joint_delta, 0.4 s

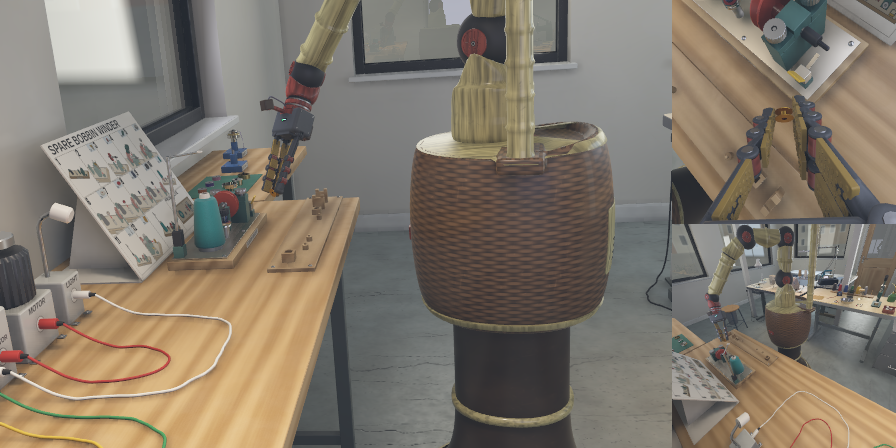R joints 27 -5 81 65 43 51 69, 525 -87 81, 18 50 -84, 81 -57 -16, 19. Torso joints 250. Base. Camera -76 1525 471, 27 -92 -28, -96 -26 -7

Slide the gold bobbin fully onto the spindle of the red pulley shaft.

R504720410308483679331493 B500500500
